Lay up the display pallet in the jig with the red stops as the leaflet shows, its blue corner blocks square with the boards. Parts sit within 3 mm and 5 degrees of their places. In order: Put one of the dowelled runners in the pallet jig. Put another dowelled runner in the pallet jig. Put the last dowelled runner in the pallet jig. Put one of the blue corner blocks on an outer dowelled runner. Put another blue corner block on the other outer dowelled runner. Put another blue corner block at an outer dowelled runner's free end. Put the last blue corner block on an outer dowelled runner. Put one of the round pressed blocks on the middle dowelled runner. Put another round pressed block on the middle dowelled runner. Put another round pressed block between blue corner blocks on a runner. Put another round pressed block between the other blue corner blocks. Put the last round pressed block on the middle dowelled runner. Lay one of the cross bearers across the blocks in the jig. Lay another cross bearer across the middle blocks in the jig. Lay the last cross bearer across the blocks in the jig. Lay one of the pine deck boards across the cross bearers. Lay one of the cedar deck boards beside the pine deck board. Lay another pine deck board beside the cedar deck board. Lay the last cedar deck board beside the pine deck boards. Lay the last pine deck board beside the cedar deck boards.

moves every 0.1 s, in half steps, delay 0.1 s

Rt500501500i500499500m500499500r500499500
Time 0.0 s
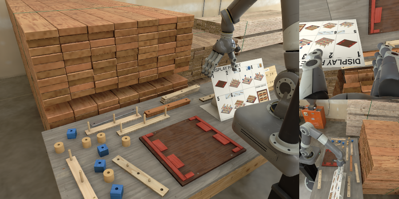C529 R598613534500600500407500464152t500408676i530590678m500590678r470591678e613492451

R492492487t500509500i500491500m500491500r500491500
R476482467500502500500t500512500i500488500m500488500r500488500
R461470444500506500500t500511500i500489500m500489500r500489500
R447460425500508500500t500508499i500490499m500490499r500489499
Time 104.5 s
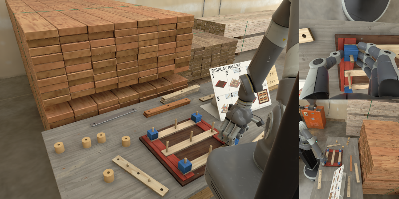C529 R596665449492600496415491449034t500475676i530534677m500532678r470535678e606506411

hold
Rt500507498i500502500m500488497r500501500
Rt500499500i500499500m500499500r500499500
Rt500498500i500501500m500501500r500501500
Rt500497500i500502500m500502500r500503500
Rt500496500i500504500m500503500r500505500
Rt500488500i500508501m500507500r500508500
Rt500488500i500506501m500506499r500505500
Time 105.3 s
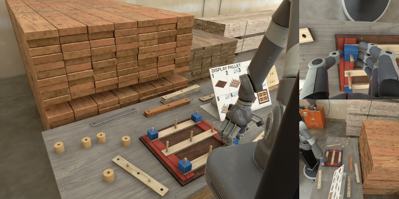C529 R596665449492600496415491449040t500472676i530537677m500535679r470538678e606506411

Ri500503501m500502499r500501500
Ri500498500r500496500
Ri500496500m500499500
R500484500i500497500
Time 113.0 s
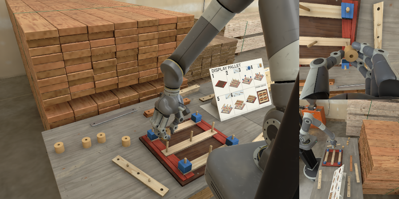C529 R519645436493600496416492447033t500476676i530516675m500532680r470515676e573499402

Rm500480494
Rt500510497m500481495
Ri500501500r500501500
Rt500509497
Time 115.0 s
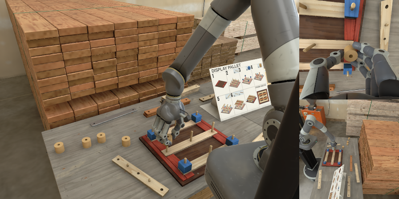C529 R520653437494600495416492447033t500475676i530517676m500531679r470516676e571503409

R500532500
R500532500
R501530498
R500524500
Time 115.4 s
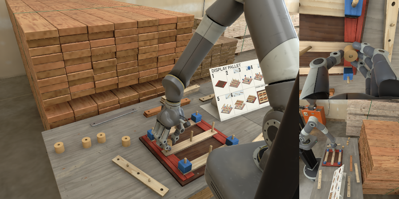C529 R520660438494600495416492447033t500475676i530517676m500531679r470516676e568507413

R500516500
R500510500
R501508498
hold
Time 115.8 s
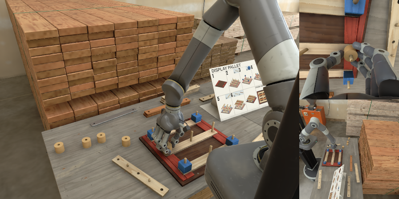C529 R520665438494600495416492447033t500475676i530517676m500531679r470516676e566510416

hold
Rt500508498m500485496
Rt500503499m500495499
Rt500499500i500501500m500501500r500501500
Rt500498500i500502500m500502500r500502500
Rt500497500i500504500m500503500r500504500
Rt500496500i500505500m500504500r500505500
Rt500487499i500515501m500510499r500516501
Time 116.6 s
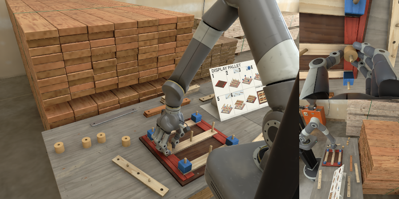C529 R520665437494600495416492447038t500472676i530519676m500534679r470518676e566510416

Ri500516502m500508499r500517502
Ri500514502m500503499r500515502
Rt500495500i500508501m500498499
hold
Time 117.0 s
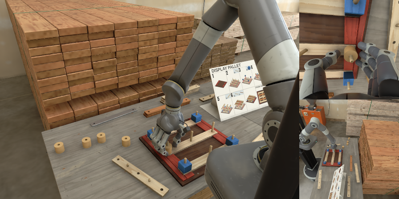C529 R520665437494600495416492447057t500461676i530534678m500542679r470534678e566510416

Ri500502500r500502500
R500496500m500499500
R500472500
R496444502
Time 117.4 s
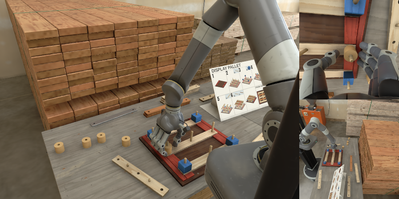C529 R520664437494600495416492447056t500460676i530538678m500539678r470538678e566510415

R483420508501500498500
R461414515
R428438528e478492483
R401470539e452520511
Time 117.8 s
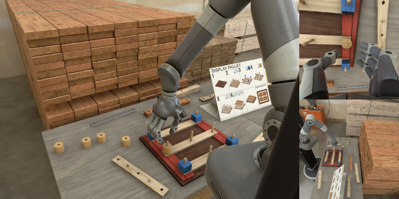C529 R514647440494600496416493447056t500460676i530538678m500539678r470538678e570502407

R389492543499500497500e441538530
R388498544502500497500
R391502542
R394510539503500499500
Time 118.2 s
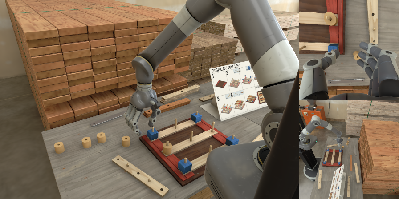C529 R490645449496600496415495447056t500460676i530538678m500539678r470538678e557509412

R411530534
R434548525
R465552515
R487546505
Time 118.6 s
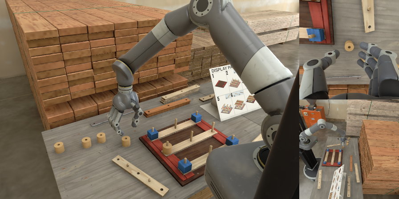C529 R472653456497600496415496447056t500460676i530538678m500539678r470538678e544523418

R499526502
R500508500
hold
hold
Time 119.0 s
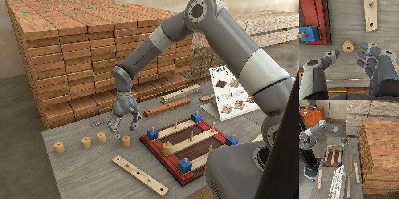C529 R471658456497600497415496447056t500460676i530538678m500539678r470538678e541527420

R503518499502502501500
R503538499
R501548498
R501546498501500498500
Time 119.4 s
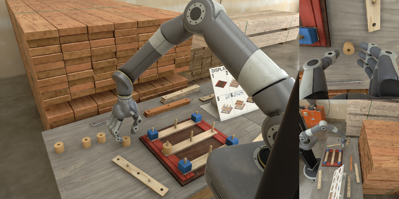C529 R471663456496600498415496448056t500460676i530538678m500539678r470538678e540529421

R501538498
R500528500502500501500
R500514500
hold
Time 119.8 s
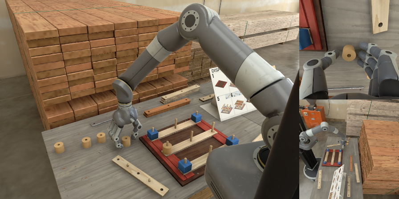C529 R472671456497600498415496448056t500460676i530538678m500539678r470538678e537534423

hold
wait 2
Rt500508500i500492500m500492500r500492500
Rt500512500i500488500m500488500r500488500
Rt500512500i500488500m500488500r500488500
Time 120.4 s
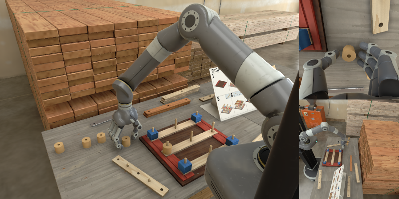C529 R471671456497600499415496447056t500460676i530538678m500539678r470538678e537534423

Rt500512500i500488500m500488500r500488500
Rt500502500i500499500m500499500r500499500
Rt500508497i500498499m500496498r500498499
Rt500515494i500496498m500492497r500496498
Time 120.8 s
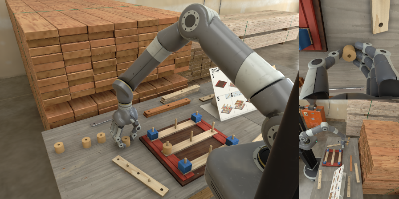C529 R471671456497600499415496448035t500470677i530524678m500529679r470524678e537534423

Rt500518493i500493497m500489496r500493497
R500490500m500487496
R500472500t500515495i500494498m500482495r500494498
R503448499t500513496m500480495
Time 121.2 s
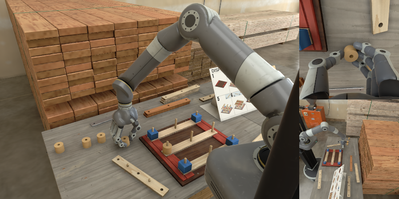C529 R471670456497600499415496448034t500476674i530519676m500533678r470519675e537534423

R507426500i500497500m500479495r500497500
R519412501
R539408500
R563420500t500513496i500499500m500478494r500499500
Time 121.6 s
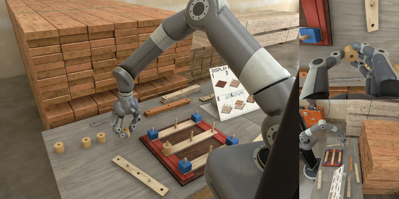C529 R473655456496600499415496448033t500476674i530516675m500533679r470516675e543524419

R587442501497500501500
R601466501
R608486501
R610496498497500501500
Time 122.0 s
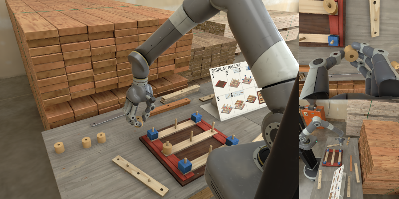C529 R491641456495600499415495447033t500476674i530515675m500533679r470515675e558510413

R612500499t500514495i500499500m500477494r500499500
R613500502
R611500501497500501500
R609502499
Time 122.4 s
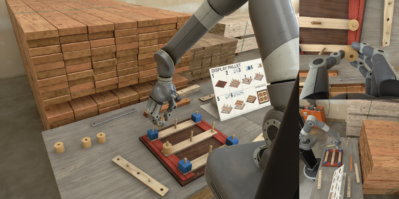C529 R516641456495600498415494447033t500476674i530514675m500533679r470514675e572503409

R607504500
R598508499498500499500
R586512498
R567520502
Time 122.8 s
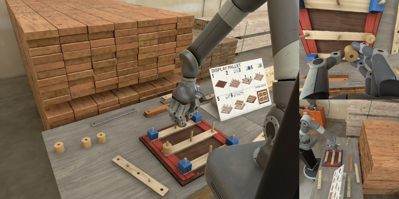C529 R537642456494600497415493447033t500476674i530514675m500533679r470514675e584500405

R543528500500500500500
R522524500
R507510500
Rt500513496m500476493
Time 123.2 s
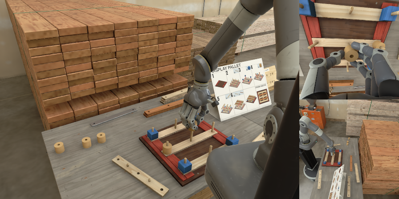C529 R550647456493600496415493447033t500476674i530514675m500533679r470514675e588501407

hold
R500500500
R500502500
R500506500
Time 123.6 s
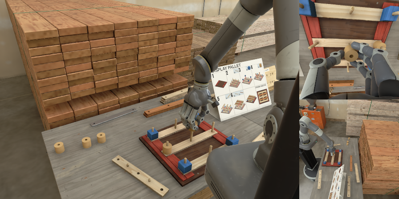C529 R550647456494600496415493447033t500476675i530514675m500532679r470514675e588501407

R502508501
R502508501499500502500
R502508501
R500510500t500513496
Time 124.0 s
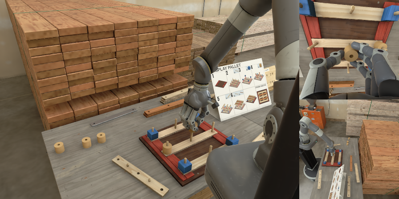C529 R550649456493600496415492447033t500476675i530514675m500532679r470514675e588502408

R500510500
R500510500m500477493
R500508500
R501510498
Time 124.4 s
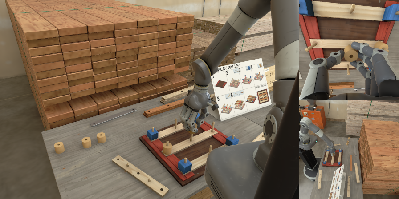C529 R550651456493600496415492447033t500476675i530514675m500532679r470514675e588503410

R501508498t500512496
hold
hold
R500510500
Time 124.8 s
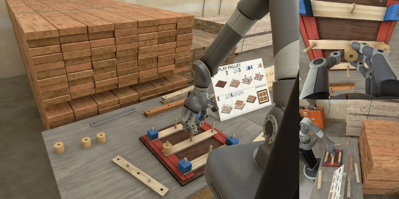C529 R550653456493600496415492447033t500476675i530514675m500532679r470514675e588504411

R500522500
R499528502
R500530500501500498500
R500532500
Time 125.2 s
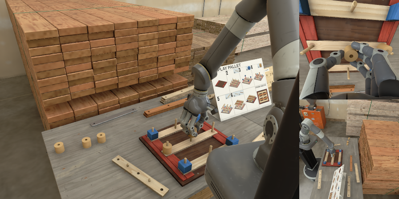C529 R550657456493600496415492447033t500476675i530514675m500532679r470514675e587506414

R500530500t500511497i500501501m500478494r500501501
R502524501
R500516500
R500512500
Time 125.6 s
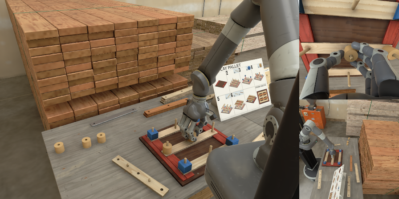C529 R550663456494600496415493447033t500475676i530515676m500532679r470515676e586509418

R500508500t500511497
Rt500510497m500480494r500501500
Ri500501500
hold
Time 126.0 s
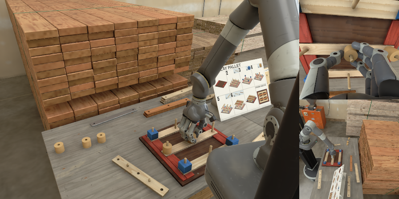C529 R550665456494600496415493447033t500475676i530515676m500531679r470516676e585510419

Rt500509497
Rt500507498m500485496
Rt500502499m500495499
Rt500499500m500501500
Rt500498500i500502500m500502500r500502500
Rt500497500i500504500m500503500r500504500
Rt500496500i500505500m500504500r500505500
Rt500488499i500517501m500511499r500516501
Rt500488500i500518502m500509499r500518502
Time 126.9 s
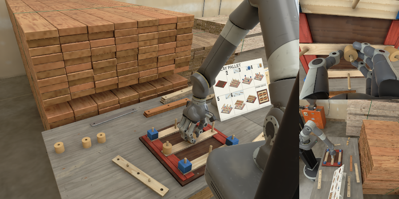C529 R550665456494600496415493447040t500471676i530519676m500535679r470519676e585510419

Ri500516502m500504499
Rm500497500r500509501
hold
hold
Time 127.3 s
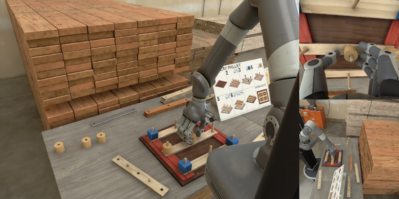C529 R550665456494600496415493447058t500461676i530536678m500543678r470535678e585510419

R501496498
R500474500
R496446499
R481420499500502500500
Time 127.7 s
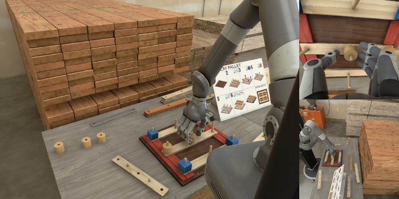C529 R550663456494600496415493447056t500460676i530538678m500539678r470538678e586509418

R462410499500506500500
R432420500498510499500
R408440500498512499500
R391466501498514499500
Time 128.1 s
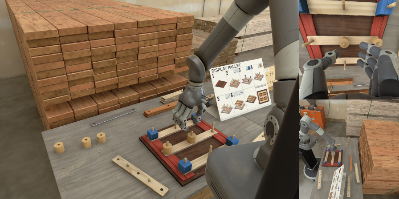C529 R542644456494600497413493451056t500460676i530538678m500539678r470538678e584500406

R383488498500516500500
R382498499500516500500
R384500501501516498500
R383500498501516498500
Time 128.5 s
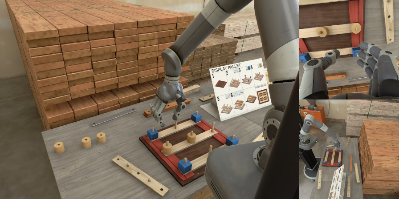C529 R517640456494600497408494462056t500460676i530538678m500539678r470538678e571502408

R381500497500516500500
R385500499502516501500
R384500501502518501500
R383500498502518501500
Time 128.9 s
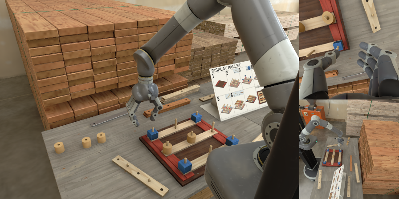C529 R490640455495600498403495474056t500460676i530538678m500539678r470538678e556509411

R383500498502516501500
R385500499502516501500
R385500499502516501500
R382500499500516500500
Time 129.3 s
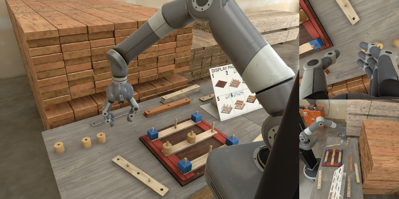C529 R464640455496600499401496488056t500460676i530538678m500539678r470538678e539520412

R385504499500516500500
R392516499502514501500
R401528500502514501500
R421546499502512501500
